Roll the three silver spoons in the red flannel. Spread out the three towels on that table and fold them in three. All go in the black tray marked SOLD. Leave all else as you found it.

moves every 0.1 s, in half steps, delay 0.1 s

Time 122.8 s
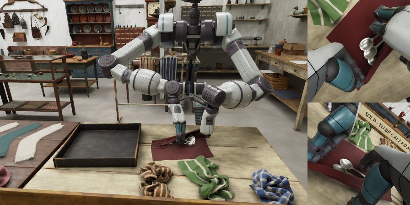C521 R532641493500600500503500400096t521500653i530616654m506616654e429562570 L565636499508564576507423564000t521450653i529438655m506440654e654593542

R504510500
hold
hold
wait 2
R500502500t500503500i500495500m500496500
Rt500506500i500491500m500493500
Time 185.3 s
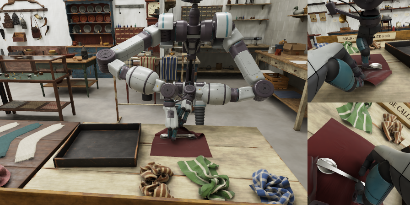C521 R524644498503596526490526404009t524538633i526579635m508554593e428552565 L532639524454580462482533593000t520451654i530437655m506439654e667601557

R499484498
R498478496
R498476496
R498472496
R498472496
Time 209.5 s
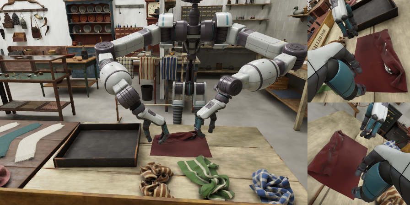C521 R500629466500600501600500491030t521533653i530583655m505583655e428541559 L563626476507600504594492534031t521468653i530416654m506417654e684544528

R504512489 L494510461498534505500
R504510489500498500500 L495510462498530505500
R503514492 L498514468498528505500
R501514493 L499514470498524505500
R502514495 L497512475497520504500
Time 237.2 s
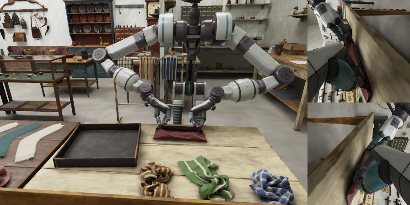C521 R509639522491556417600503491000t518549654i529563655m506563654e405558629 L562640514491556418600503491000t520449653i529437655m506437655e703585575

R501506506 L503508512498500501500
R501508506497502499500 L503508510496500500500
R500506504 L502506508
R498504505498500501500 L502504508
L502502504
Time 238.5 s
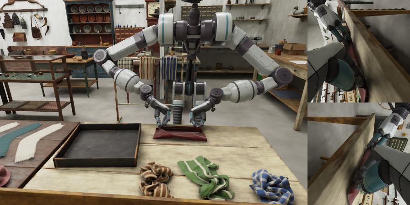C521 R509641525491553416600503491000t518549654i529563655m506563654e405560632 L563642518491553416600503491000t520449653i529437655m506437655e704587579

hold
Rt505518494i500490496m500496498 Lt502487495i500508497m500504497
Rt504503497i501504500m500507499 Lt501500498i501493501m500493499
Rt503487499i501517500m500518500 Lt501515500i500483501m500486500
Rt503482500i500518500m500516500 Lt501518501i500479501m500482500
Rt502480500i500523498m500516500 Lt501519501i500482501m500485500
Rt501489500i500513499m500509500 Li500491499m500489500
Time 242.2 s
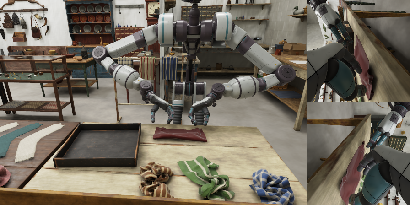C521 R509635528491557418599501489070t521513653i530603654m506603654e403555634 L566636521491557418600504492035t522470653i530415655m506414655e707583578

R502470481525510488500 L518472482530496501500
R501472479528512484500 L522472481534496501500
R501472479529514482500 L523472478534496501500
R503474479529514482500 L523474478535494503500
R504480480525514483500 L523476478532494502500
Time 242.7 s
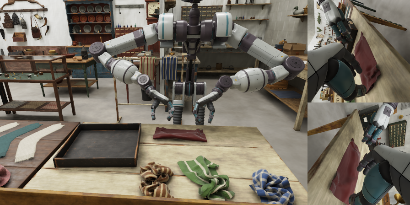C521 R509628524492576436597491477070t521513653i530603654m506603654e401547625 L571629517493577437600506497035t522470653i530415655m506414655e711568568

R505486482522516485500 L523480478530494501500
R506494484518516487500 L523482478526492503500
R505498482514518489500 L522484476523490502500
R506498481513520489500 L521486474521490503500e505462482
R509498482513522489500e508516480 L523486473521488503500
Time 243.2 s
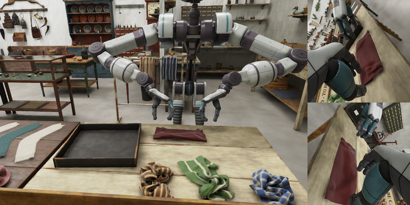C521 R510626520494586450591484462070t521513653i530603654m506603654e402547619 L577625513495590456600508505035t522470653i530415655m506414655e714556562

R514500482514524491500 L524488471521488501500
R515498480512524492500 L524488471521486501500
R515500481511526490500 L525490470521484501500
R515498480511528490500 L525488468521484501500
R517500481512528492500 L523490469521484501500
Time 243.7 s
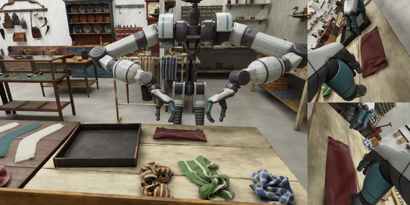C521 R514626515493593464577482438070t521513653i530603654m506603654e405553614 L584622505499597475598507520035t522470653i530415655m506414655e715548559

R519500480512530492500 L523490469519484502500
R519500480512530492500 L522492472516486501500
R519500480512530492500 L521494474516486501500
R517500481512530492500 L520494477513488500500
R517500481513530494500 L518494478513488500500
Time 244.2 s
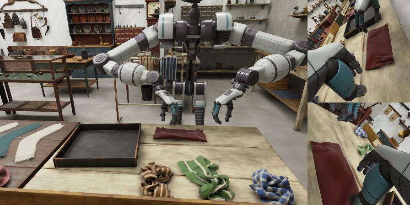C521 R519626510493597477555485418070t521513653i530603654m506603654e411564607 L590620498500600492594503535035t522470653i530415655m506414655e715544558

R517500481511528495500 L514494482512490501500
R520500481511528495500 L511496486509492500500
R518500482510526493500e529528468 L506498490
R516498483510524493500e527522469
R514500484509524496500e529524473
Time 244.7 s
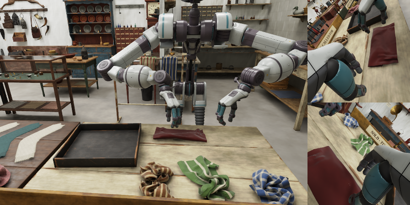C521 R523626505495599490530492405070t521513653i530603654m506603654e419574599 L593619494500600500591500541035t522470653i530415655m506414655e715543557

R514500487509522496500e530524474
R512500488509520496500e524522477
R510502488507518497500e523520480
R511500490505516497500e521514483 L500498500
R509498491505512496500e516510488
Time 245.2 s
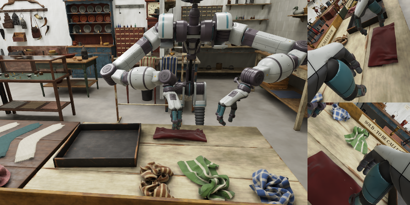C521 R527626502499600499511499401070t521513653i530603654m506603654e426580592 L593619494500600500591500541035t522470653i530415655m506414655e715543557

hold
R500502500500502500500
hold
R500500500
R500502500
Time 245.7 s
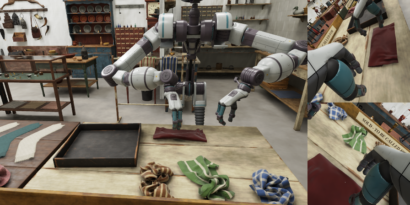C521 R528626501500600500507500400070t521513653i530603654m506603654e428581590 L593619494500600500591500541035t522470653i530415655m506414655e715543557

R504508498500504500500
R510514497500508500500
R513520496500512500500
R513522496500514500500
R514524497500514500500
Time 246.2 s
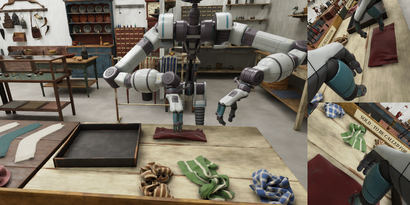C521 R530629500501600500500500400070t521513653i530603654m506603654e431584590 L593619494500600500591500541035t522470653i530415655m506414655e715543557

R513524496501512502500
R510524497501508502500
R508522498500506500500
R504520500
R503518501
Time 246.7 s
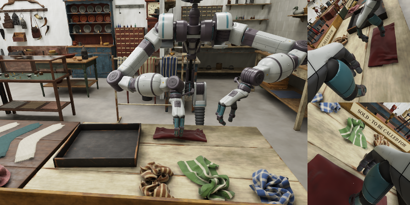C521 R532635499500600501492501400070t521513653i530603654m506603654e437590589 L593619494500600500591500541035t522470653i530415655m506414655e715543557

R502518499
R502518499e500500500
R502516499
R500514500
R501514502
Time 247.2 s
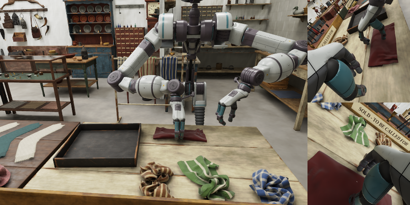C521 R533640499500600500491500400070t521513653i530603654m506603654e438591589 L593619494500600500591500541035t522470653i530415655m506414655e715543557

R501512502
R500510500
R500510500
hold
hold
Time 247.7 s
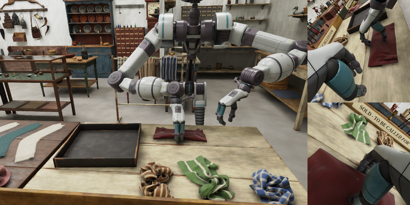C521 R533643500500600501491501400070t521513653i530603654m506603654e438592590 L593619494500600500591500541035t522470653i530415655m506414655e715543557

hold
Rt500506500i500496500m500497500
Rt500508500i500495500m500495500
Ri500495500
Ri500495500m500495500
Rt500503500i500495500m500495500
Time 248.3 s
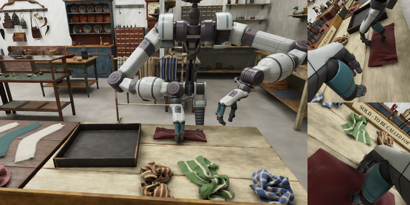C521 R533643500500600500491500400058t521520653i530598654m506598654e438592590 L593619494500600500591500541035t522470653i530415655m506414655e715543557

Rt500503500i500495500m500495500
Rt500503500i500496500m500495500
Rt500503500i500495500m500495500
Rt500503500i500496500m500496500
Rt500504500i500496500m500496500
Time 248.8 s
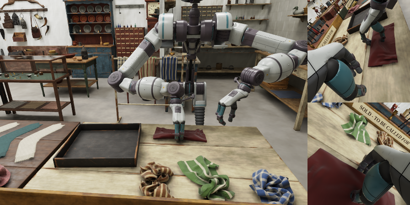C521 R533643500500600500491500400047t521523653i530591654m506591654e438592590 L593619494500600500591500541035t522470653i530415655m506414655e715543557

Rt500504500i500496500m500496500
Rt500504500i500496500m500496500
Rt500504500i500496500m500496500
Rt500504500i500496500m500496500
Rt500504500i500496500m500496500
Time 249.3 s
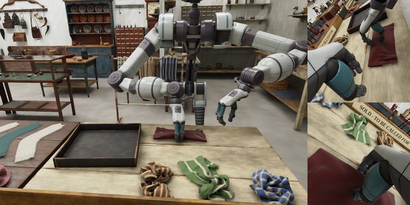C521 R533643500500600500491500400037t522528653i530585654m506585654e438592590 L593619494500600500591500541035t522470653i530415655m506414655e715543557

Rt500504500i500496500m500496500
Rt500504500i500496500m500496500
Rt500504500i500496500m500495500
Rt500504500i500496500m500495500
Rt500504500i500495500m500495500
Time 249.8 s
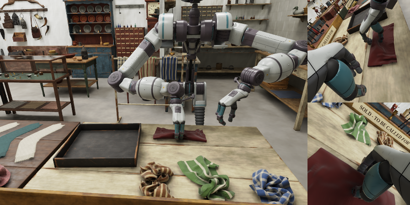C521 R533643499500600500491500400024t522534653i530579654m506579654e438592590 L593619494500600500591500541035t522470653i530415655m506414655e715543557

Rt500505500i500495500m500495500
Rt499505500i500495500m500495500
Rt499505500i500495500m500495500
Rt500505500i500495500m500495500
Rt500506500i500494500m500494500
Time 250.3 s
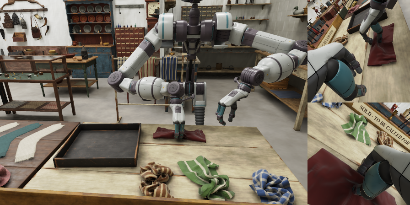C521 R533643499500600500491500400014t521539654i530573655m506573655e438592590 L593619494500600500591500541035t522470653i530415655m506414655e715543557

Rt500502499i500493499m500493499
Ri500492499m500498499
Rt500510498i500494498m500496498
Rt501519496i500491497m500495498
Rt502525494i499487495m501493497
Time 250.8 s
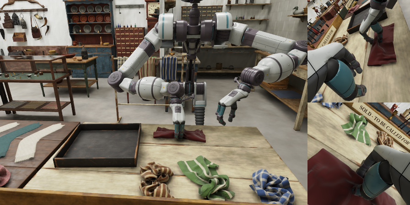C521 R533643499500600500491500400013t521536654i530569656m506570655e438592590 L593619494500600500591500541035t522470653i530415655m506414655e715543557

Rt502525492i499486494m501492496
hold
hold
hold
hold
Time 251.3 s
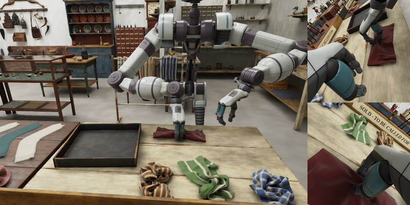C521 R533643500500600500491500400011t522538654i530570655m506570655e438592590 L593619494500600500591500541035t522470653i530415655m506414655e715543557

hold
Ri500486495
hold
hold
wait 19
R500496500
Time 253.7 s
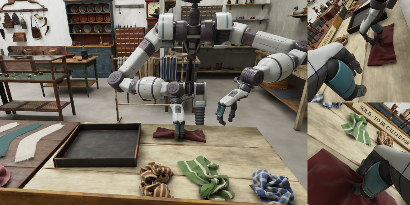C521 R533643500500600500491500400011t522538654i531570655m506570655e438592590 L593619494500600500591500541035t522470653i530415655m506414655e715543557

R501492502
R501488502
R501486502m500492497
R499484503
R500482504
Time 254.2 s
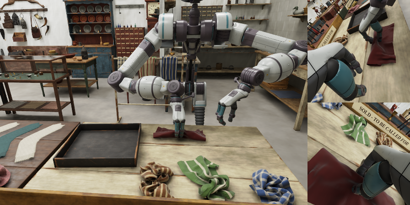C521 R533641500500600500491500400011t522539654i531569655m506570655e438592590 L593619494500600500591500541035t522470653i530415655m506414655e715543557

R500480504
R502480504
R501482502t501519494
R501484502
R499484503
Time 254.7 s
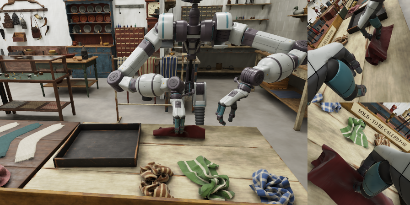C521 R533636501500600500491500400001t522545652i530566654m506568654e437591590 L593619494500600500591500541035t522470653i530415655m506414655e715543557

R500484504
R501488502e497492493
R501490502
hold
hold
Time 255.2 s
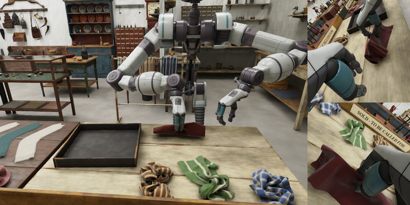C521 R533633501500600500491500400001t522546653i530566654m506568654e437590588 L593619494500600500591500541035t522470653i530415655m506414655e715543557

hold
hold
hold
hold
R500494500
